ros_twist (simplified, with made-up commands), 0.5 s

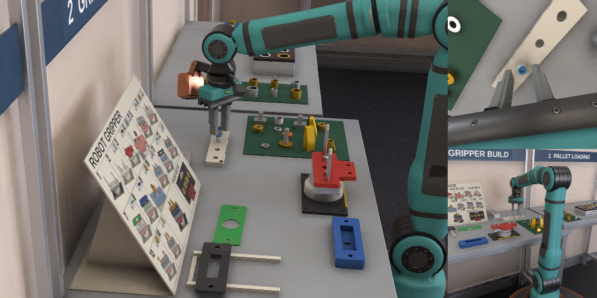R 569 -161 51, 0 0 -100, 77 64 0, 29. Camera 729 1506 798, -9 -90 -43, -100 9 3

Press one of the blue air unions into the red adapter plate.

twist: {linear: {x: 0.000, y: -0.002, z: -0.031}, angular: {x: 0.00, y: 0.00, z: 0.00}}
gripper: {position: 0.029}
